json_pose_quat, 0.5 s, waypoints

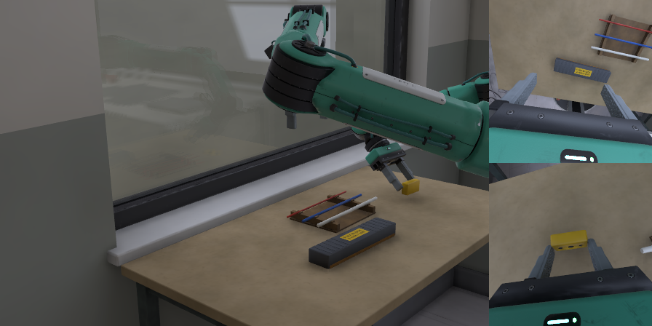R 579 -270 45, -73 9 -68, 12 99 0, 57. L 579 181 315, 0 0 -100, 0 -100 0, 110. Base. Camera -266 1308 626, 65 -70 -28, -74 -67 -3
{"right": {"position": [0.579, -0.270, 0.045], "rotation": [0.400, -0.052, -0.915, -0.025], "gripper": 0.057}, "left": {"position": [0.579, 0.181, 0.315], "rotation": [0.000, -1.000, 0.000, 0.001], "gripper": 0.110}, "base": [0.000, 0.000, 0.000]}

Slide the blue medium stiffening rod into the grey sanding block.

{"right": {"position": [0.578, -0.269, 0.016], "rotation": [0.474, -0.011, -0.880, -0.007], "gripper": 0.047}, "left": {"position": [0.579, 0.180, 0.316], "rotation": [0.000, -1.000, 0.000, 0.000]}}
